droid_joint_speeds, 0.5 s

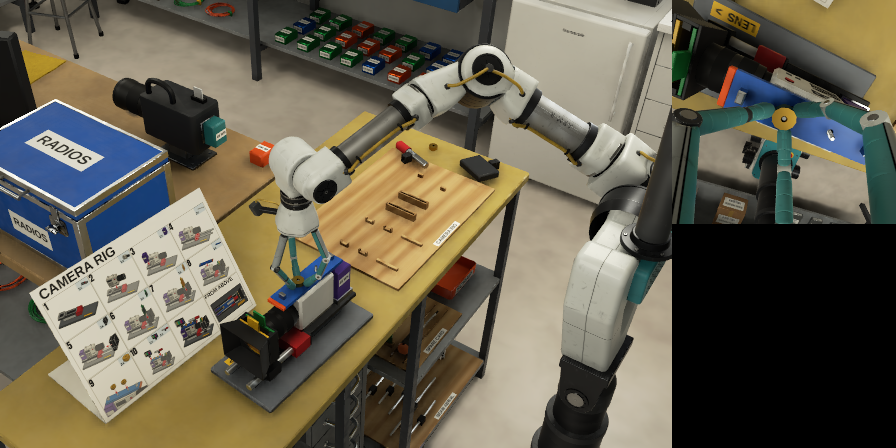R joints 122 -10 -121 76 131 -67 167, 567 172 181, 0 0 -100, -15 -99 0, 20, tips 0 -17 199, 15 9 199, -13 8 199. Torso joints 402. Base. Camera -169 1085 1300, 44 -63 -64, -81 -58 1

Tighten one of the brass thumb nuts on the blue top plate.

[-0.12, 0.08, 0.17, 0.03, -0.24, -0.11, -1.08, 0.84, 0.000, -0.014, 0.002, 0.020, 0.010, 0.005, -0.009, 0.007, 0.002, -0.001, 0.000, 0.000, 0.000]
